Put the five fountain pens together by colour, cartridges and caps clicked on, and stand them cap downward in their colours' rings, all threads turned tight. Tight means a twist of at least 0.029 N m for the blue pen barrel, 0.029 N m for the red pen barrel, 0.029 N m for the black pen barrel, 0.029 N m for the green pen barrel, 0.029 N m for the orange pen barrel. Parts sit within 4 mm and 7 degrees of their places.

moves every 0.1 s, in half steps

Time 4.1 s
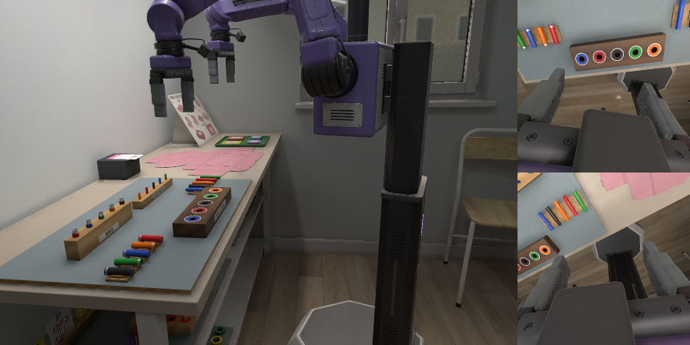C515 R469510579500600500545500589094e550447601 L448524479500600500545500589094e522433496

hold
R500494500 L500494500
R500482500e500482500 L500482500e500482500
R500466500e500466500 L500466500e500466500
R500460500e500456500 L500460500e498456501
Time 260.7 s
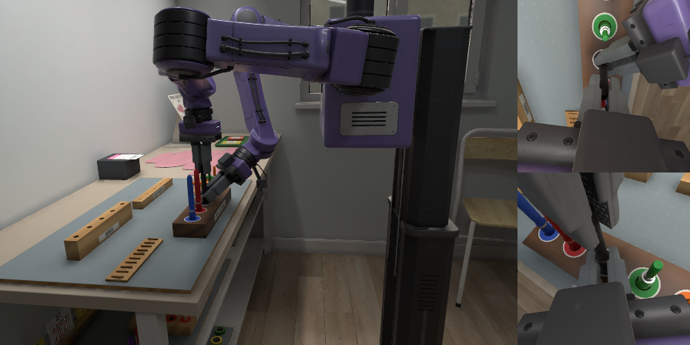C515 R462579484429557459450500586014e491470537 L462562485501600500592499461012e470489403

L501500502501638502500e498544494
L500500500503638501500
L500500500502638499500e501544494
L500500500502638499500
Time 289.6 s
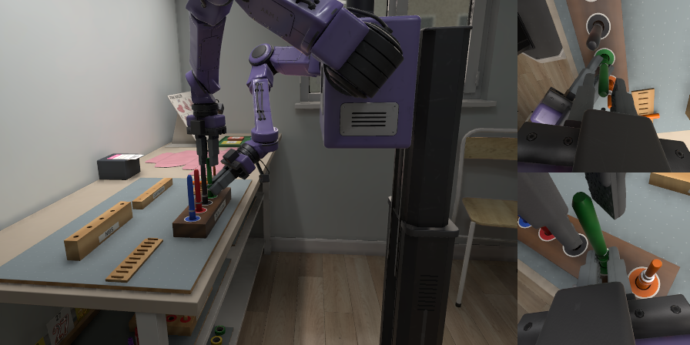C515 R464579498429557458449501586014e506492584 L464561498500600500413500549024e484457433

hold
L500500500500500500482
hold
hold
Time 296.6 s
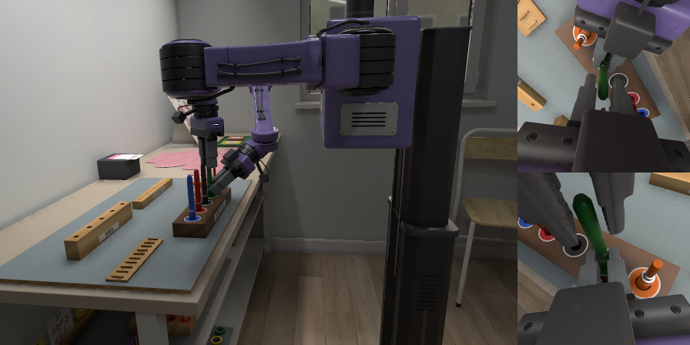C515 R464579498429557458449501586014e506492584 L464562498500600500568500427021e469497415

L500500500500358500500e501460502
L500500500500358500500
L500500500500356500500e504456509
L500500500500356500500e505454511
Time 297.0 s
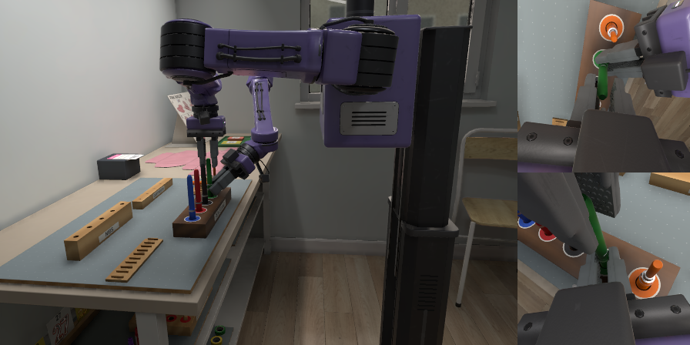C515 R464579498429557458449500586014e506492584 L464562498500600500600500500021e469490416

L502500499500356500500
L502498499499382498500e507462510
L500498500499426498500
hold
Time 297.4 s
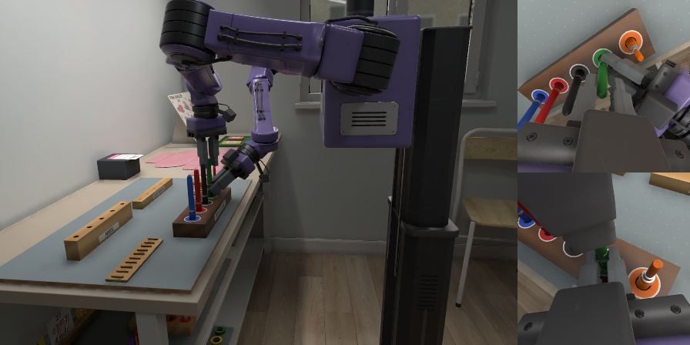C515 R464579498429557458449500586014e506492584 L464562498500600500576500565021e471483418

R499500498 L499500498500492500500
L499500498500498500485
hold
L500500500
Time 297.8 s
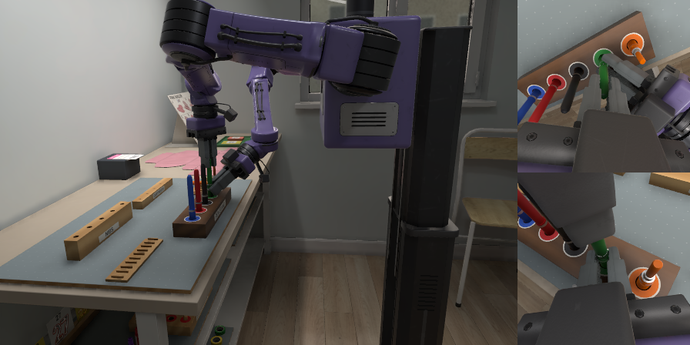C515 R464579498429557458449500586014e506492584 L464562498500600500573500568012e471483418

hold
L500500500501526502500
L500500500501570502500e494528492
L500500500502612499500
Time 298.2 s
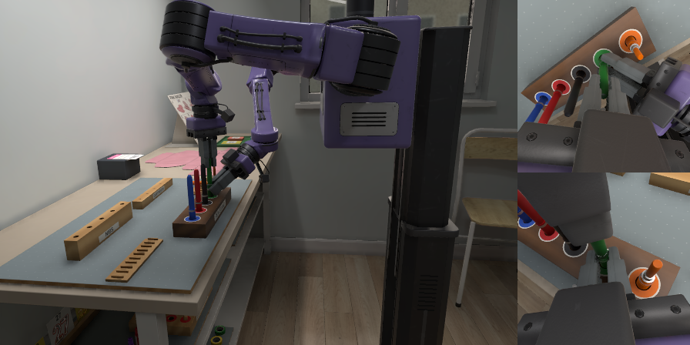C515 R464579498429557458449501586014e506492584 L464562498500600500586500552012e470484417

L500500500502634499500e492552488
L500500500502640499500
L501500502503642501500e496550493
L501500502503644501500
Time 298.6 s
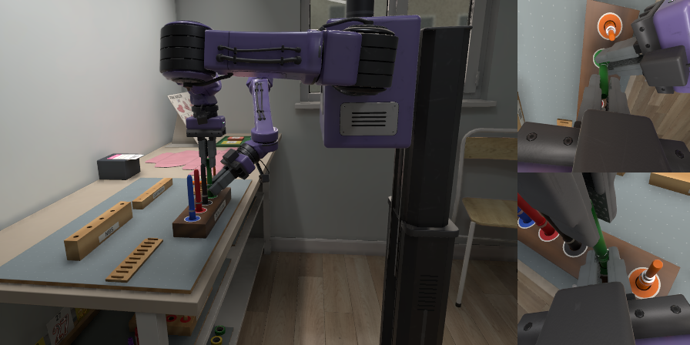C515 R464579498429557458449500586014e506492584 L464562498500600500597500474012e469492416

L501500502502644499500e499548496
L501500502500644500500e500546493
L501500502500642500500
L500500500502642499500e502546496
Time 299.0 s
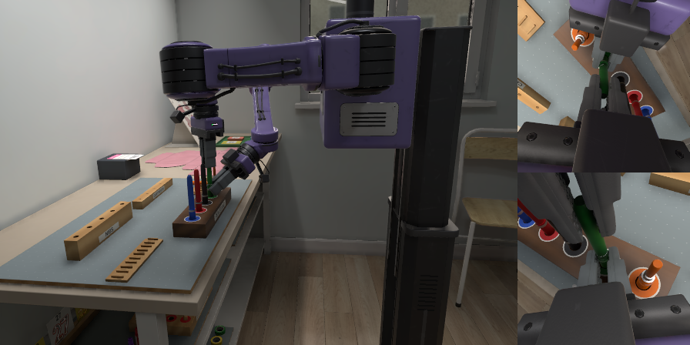C515 R464579498429557458449501586014e506492584 L464562498500600499547499412011e469499415

L500500500502642499500e504548495
L500500500502642499500
L500502500503644501500e506550498
L501502502503644501500
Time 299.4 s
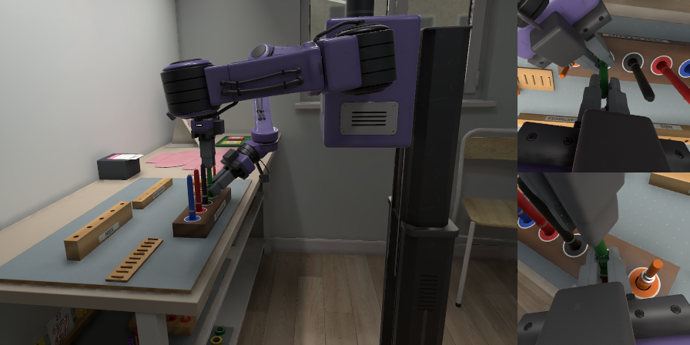C515 R464579498429557458449500586014e506492584 L464562498500600499467499406011e470506415

L501500502502644499500e509550499
L501500502502642499500
L501500502502642499500e509542503
L501500502502642499500e511542502
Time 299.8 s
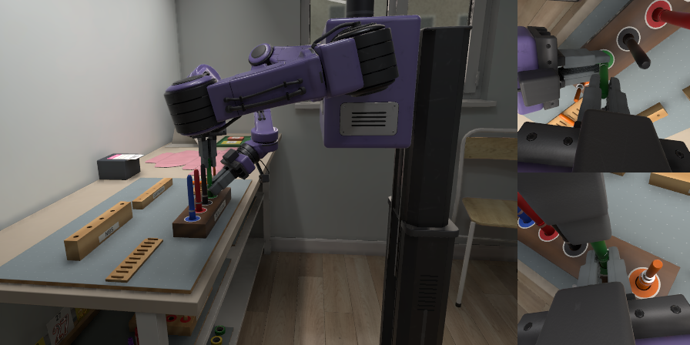C515 R464579498429557458449501586014e506492584 L464562498500600499408500460011e471513415

L503500501502644499500
L501500502502644499500e513544506
L501502502502644499500
L501502502502618499500e514540507
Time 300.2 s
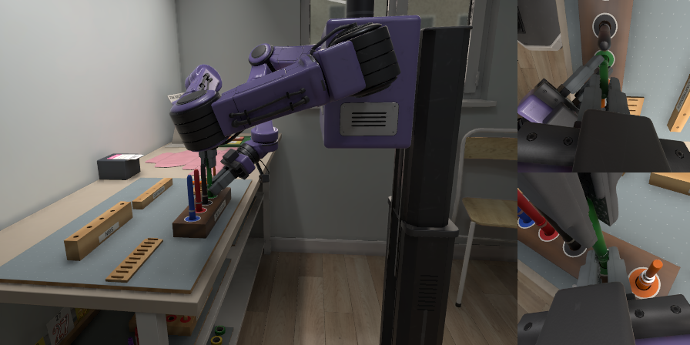C515 R464579498429557458449501586014e506492584 L464562498500600500408500540011e473520416

L501500502502574499500
hold
hold
hold
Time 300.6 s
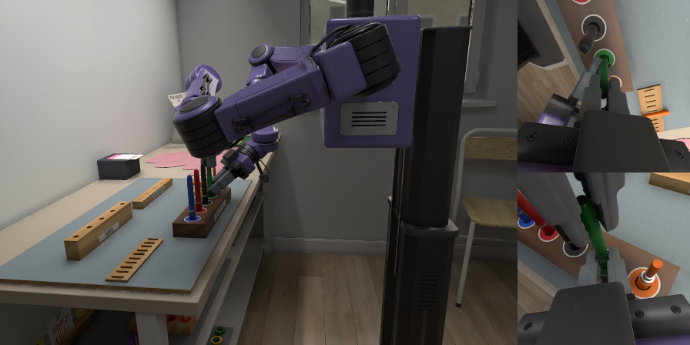C515 R464579498429557458450501586014e506492584 L464562498500600500420500560011e474523416

hold
L502500499500500500510
hold
hold
hold
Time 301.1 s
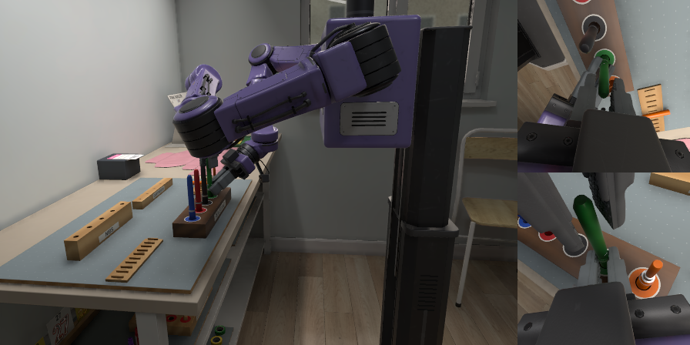C515 R464579498429557458449500586014e505492583 L464562498500600500420500560021e474523416

L500500500500476500500
L500500500500432500500e494484494
L500500500500390500500
L500500500500366500500e489468491
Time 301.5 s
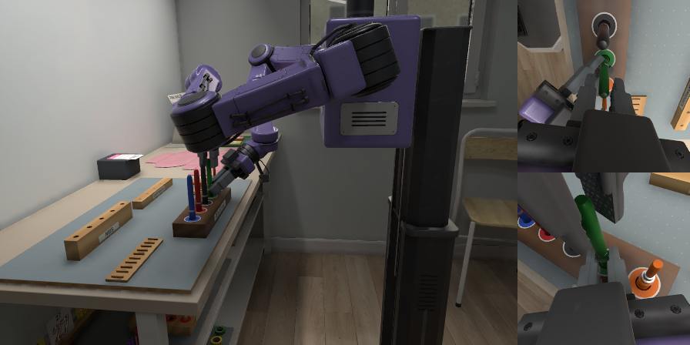C515 R464579498429557458449500586014e505492583 L464562498500600500403500525021e473521416

L500500500500360500500
L500500500500360500500e489466495
L500498500500358500500
L500500500500358500500e491464494
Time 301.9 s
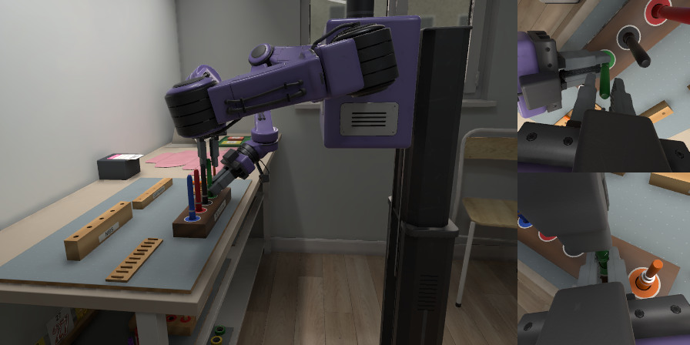C515 R464579498429557458449500586014e506492583 L464562498500600500415500447021e471514415

L499500498500358500500
L499500498500360500500e493464497
L499500498500360500500
L500500500500358500500e495462503
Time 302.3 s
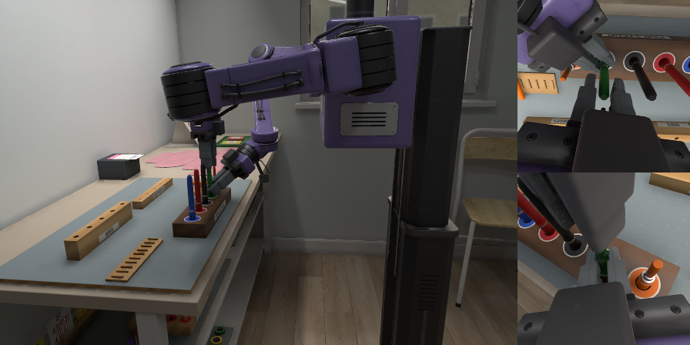C515 R464579498429557458449500586014e506492583 L464562498500600500480500402021e470507414

L500498500500358500500
L500498500500358500500e497462502
L500498500500360500500
L502500499499360498500e498460504
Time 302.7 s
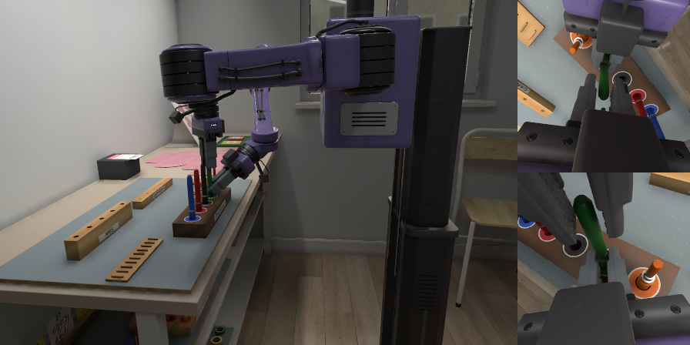C515 R464579498429557458449500586014e505492583 L464562498500600500558500419021e469500414

L500500500499358498500e500456507
L499500498499358498500e501462504
L499500498500358500500
L499498498500360500500e503456508
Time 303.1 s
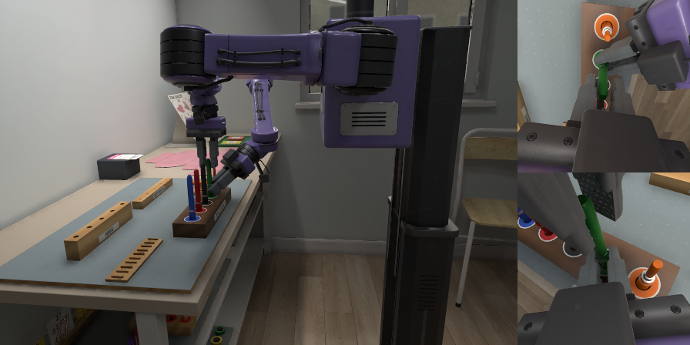C515 R464579498429557458449500586014e506492583 L464562498500600500599500486021e469493415

L500500500500360500500e504454507
L500500500500358500500e506454513
L500500500500382500500
L500500500500426500500
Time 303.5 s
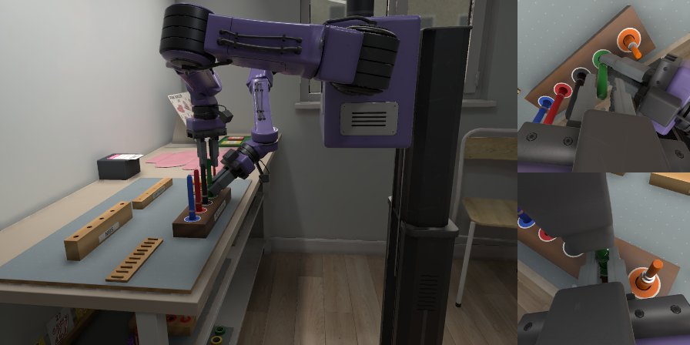C515 R464579498429557458449500586014e505492583 L464562498500600500581500558021e470485417

hold
hold
L499498498500500500485
hold
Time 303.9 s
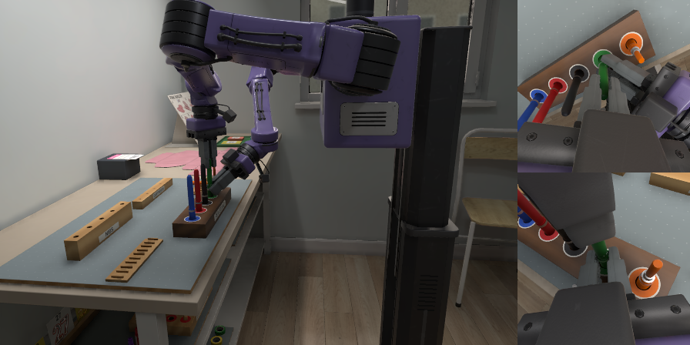C515 R464579498429557458449500586014e506492584 L464562498500600500577500564011e470484418

L502500499
hold
L502500499500524500500e497518495
L502500499499566498500
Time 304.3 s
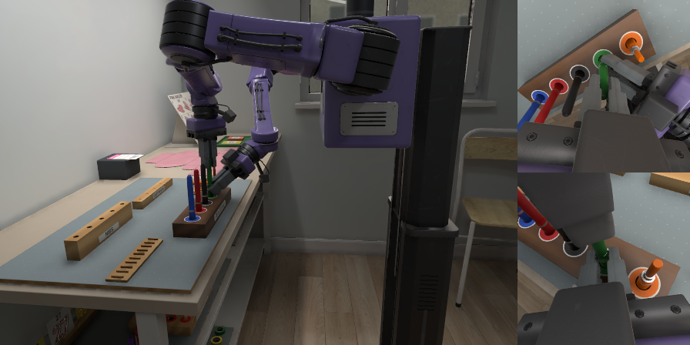C515 R464579498429557458449500586014e506492584 L464562498500600500580500559011e470484417

L500500500499608498500e493544490
L500500500499632498500
L500500500502640499500e495548489
L500500500502642499500e497548488
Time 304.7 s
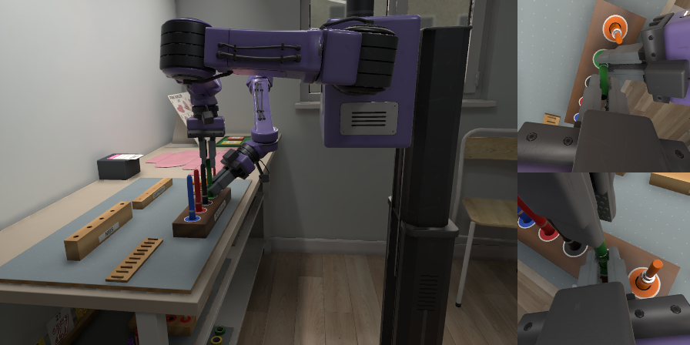C515 R464579498429557458449500586014e506492583 L464562498500600500600500490011e469491416

L500500500502642499500
L501500502500642500500e500546493
L501500502500640500500
L500500500503640501500e501546494
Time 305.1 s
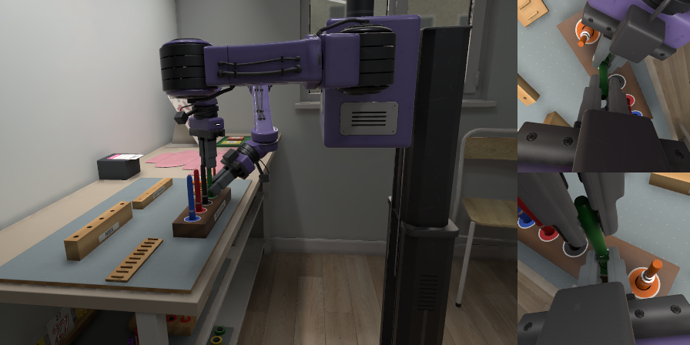C515 R464579498429557458449501586014e506492584 L464562498500600499561499421011e469498415

L500500500502640499500e503546493
L500500500502642499500
L500500500502642499500e505544497
L501500502503642501500e506544498
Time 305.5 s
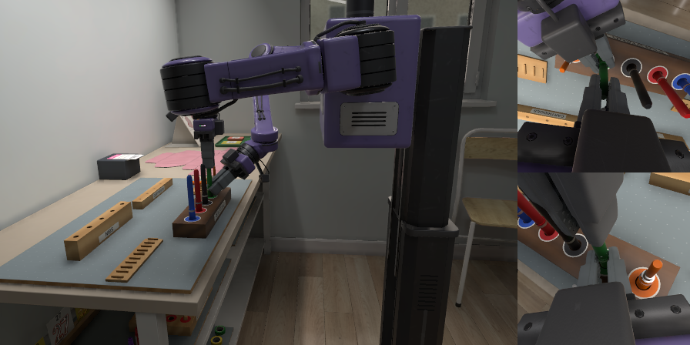C515 R464579498429557458449501586014e506492584 L464562498501600499484499401011e470505415

L501500502503642501500e507548500
L501500502503642501500
L501500502502642499500e509544503
L501500502502640499500
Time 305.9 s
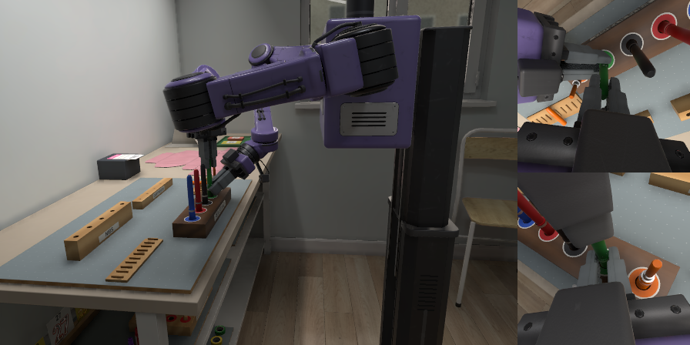C515 R464579498429557458450501586014e506492584 L464562498500600499417500444011e471512415

L501500502502640499500e512544504
L501500502502640499500
L501500502502642499500e514546507
L501500502502642499500
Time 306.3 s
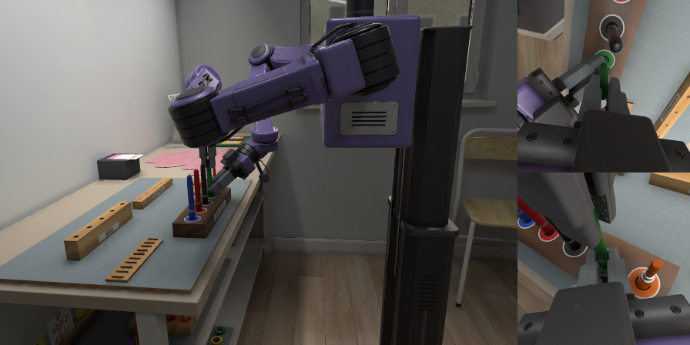C515 R464579498429557458449501586014e506492584 L464562498500600499402500521011e473518415

L501500502502618499500e514542507
L501500502502574499500
hold
hold
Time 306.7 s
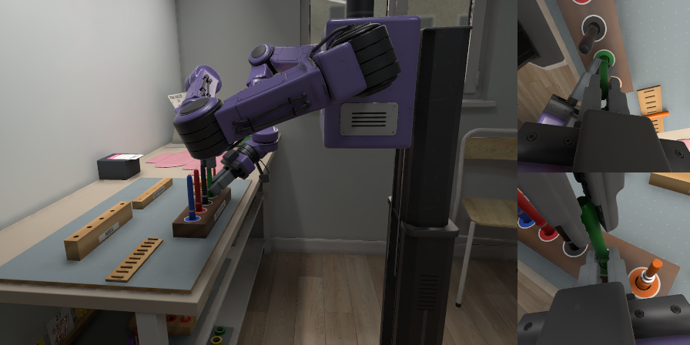C515 R464579498429557458449501586014e506492584 L464562498500600500420501559011e474523416

hold
hold
L503500501502500499510
hold
hold
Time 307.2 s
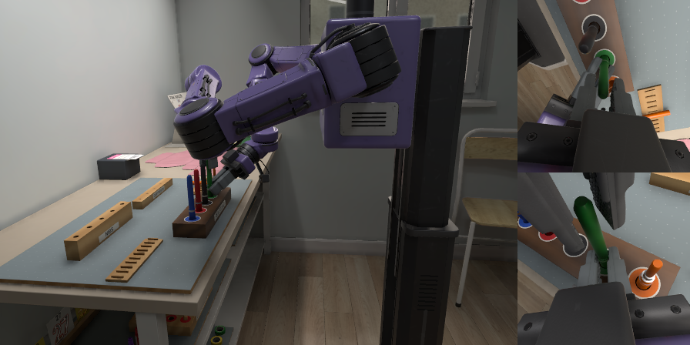C515 R464579498429557458449500586014e506492584 L464562498501600500420501560021e474524416

L500500500
L500500500500476500500
L500500500500436500500e493482497
L500500500498396501500
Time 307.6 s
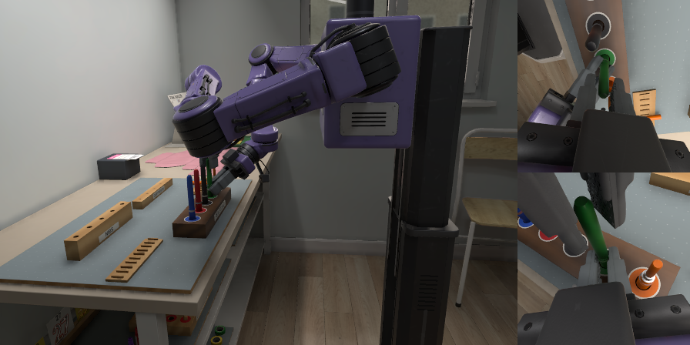C515 R464579498429557458449500586014e506492583 L464562498501600500410501543021e474523416

L500500500498374501500e488466493
L499498498500366500500
L500500500500366500500e490466492
L500500500500366500500
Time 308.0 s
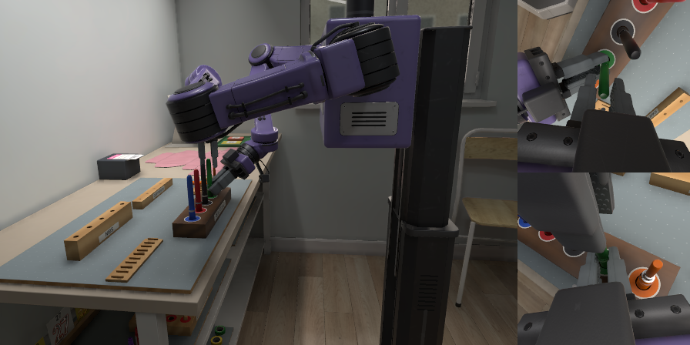C515 R464579498429557458449500586014e506492583 L464562498500600500405500469021e472516415

L500500500500366500500e492468498
L499500498500366500500
L499498498500366500500e492464496
L499498498500366500500e493462500
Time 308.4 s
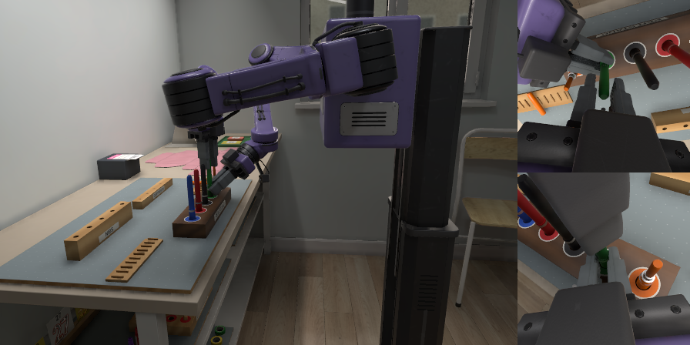C515 R464579498429557458449500586014e506492583 L464562498500600500453500412021e470510414

L500500500500366500500
L502500499500364500500e495462503
L500500500500364500500
L500498500500366500500e497464502
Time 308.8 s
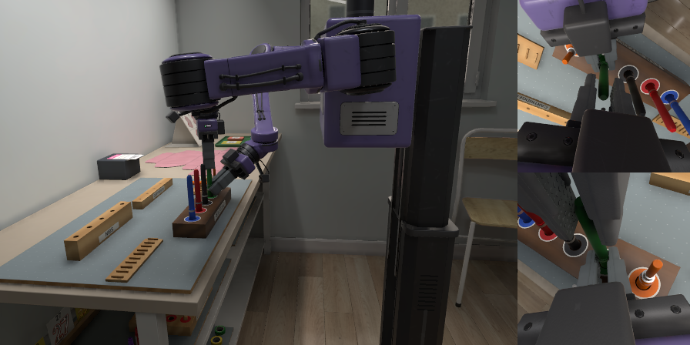C515 R464579498429557458449500586014e505492583 L464562498500600500529500404021e470504414

L500500500500366500500
L500500500499366498500e498464501
L500500500499366498500
L500500500499366498500e501462504
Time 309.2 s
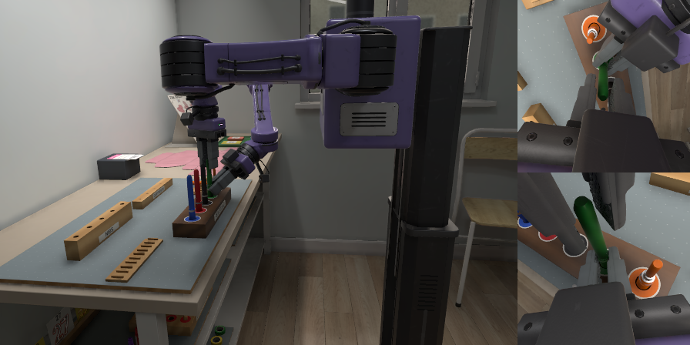C515 R464579498429557458449500586014e506492583 L464562498500600500587500451021e469497415

L500498500500366500500
L500498500500366500500e502462503
L499498498500366500500
L502500499500366500500e504462507
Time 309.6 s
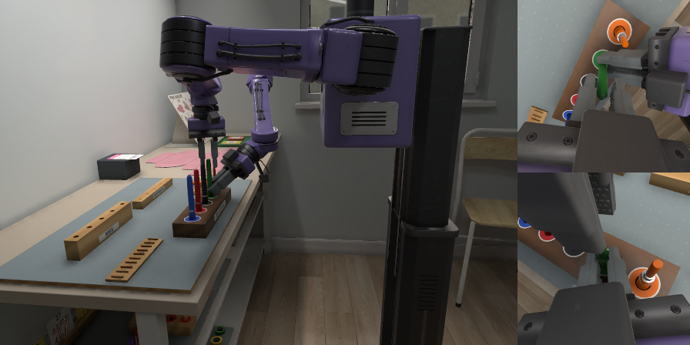C515 R464579498429557458449500586014e505492583 L464562498500600500596500526021e470490416

L500500500500366500500
L500500500500366500500e508458512
L499500498500364500500
L499500498500388500500e508466512
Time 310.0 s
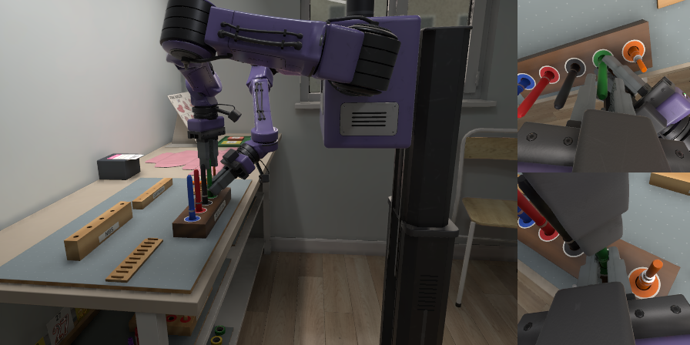C515 R464579498429557458449500586014e506492583 L464562498500600500550500586021e471482418

L500500500500430500500
hold
hold
L500500500500498500485
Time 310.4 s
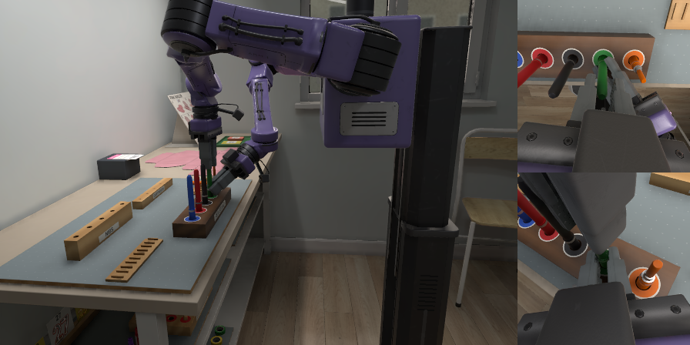C515 R464579498429557458449500586014e506492583 L464562498500600500531500595019e471480419

hold
hold
hold
L502500499502524499500
L502500499502566499500e494522492
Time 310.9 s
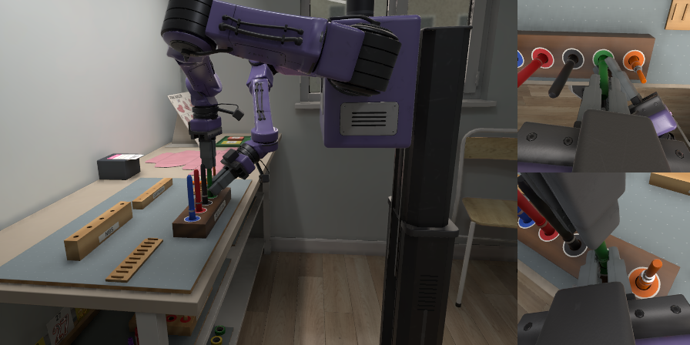C515 R464579498429557458449501586014e506492584 L464562498500600500533500595012e471480419

L502500499502604499500e491538487
L500500500500626500500
L500500500500632500500e491550487
L500500500500634500500
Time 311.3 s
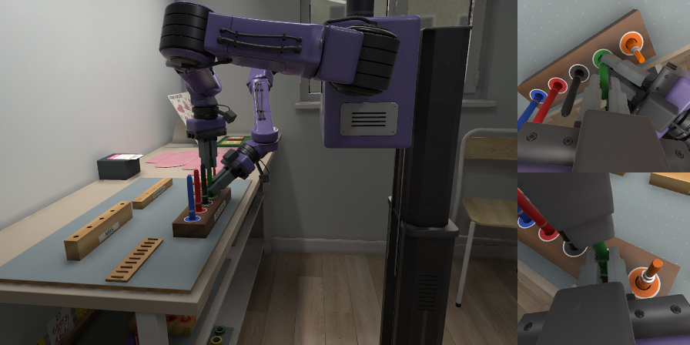C515 R464579498429557458449500586014e506492584 L464562498500600500583500556012e470486417

L500500500500634500500e494550487
L500500500502634499500
L501500502502636499500e497546495
L501500502502636499500e497542495
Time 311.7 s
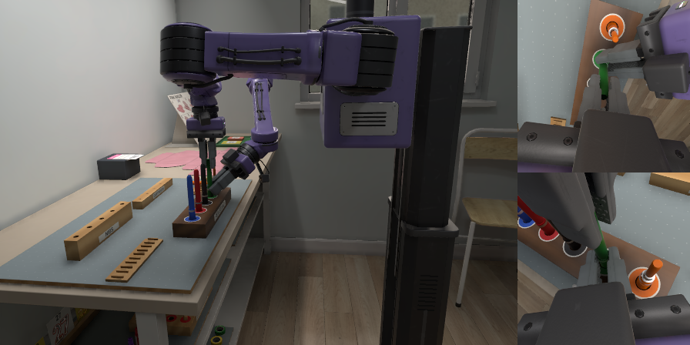C515 R464579498429557458449500586014e506492583 L464562498500600500598500482012e469493415

L501500502502634499500e499546496
L501500502502634499500
L500500500502634499500e502544492
L500500500503634501500
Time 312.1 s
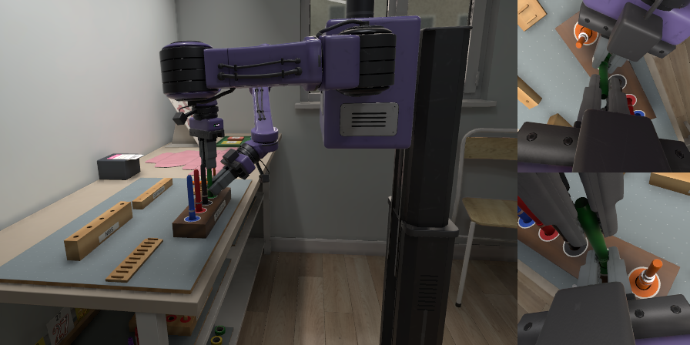C515 R464579498429557458449501586014e506492584 L464562498501600499558499418012e469500415

L500500500503634501500e504546495
L501500502503634501500
L501500502500634500500e506544498
L501500502502634499500
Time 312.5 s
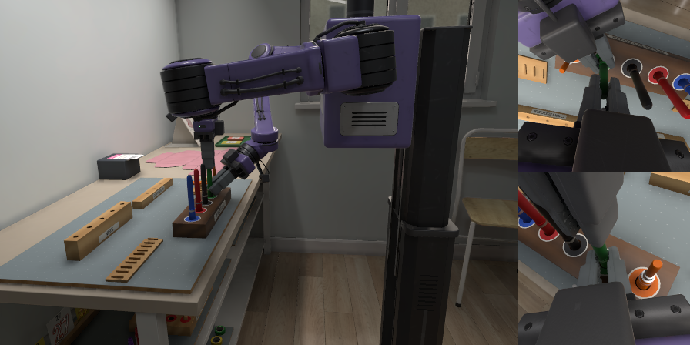C515 R464579498429557458449500586014e506492583 L464562498500600500485500401012e470507414

L501500502502634499500e508546502
L501500502502636499500
L501500502503636501500e510542501
L501500502503636501500e510540501
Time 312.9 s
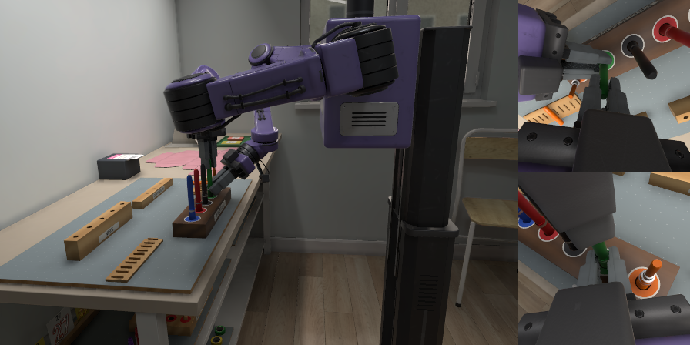C515 R464579498429557459450500586014e506492583 L464562498500600499420500440012e471513415

L500500500502634499500
L500500500502634499500e512540504
L500500500502636499500
L502502499500636500500e515544509
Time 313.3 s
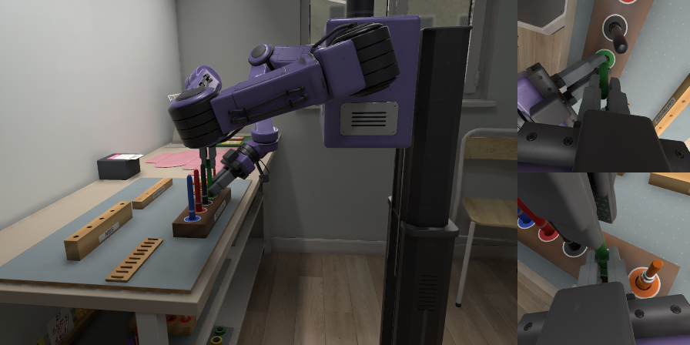C515 R464579498429557459450500586014e505492583 L464562498500600500401500513012e473519415

L502502499500612500500
L502502499500572500500
L500500500
hold
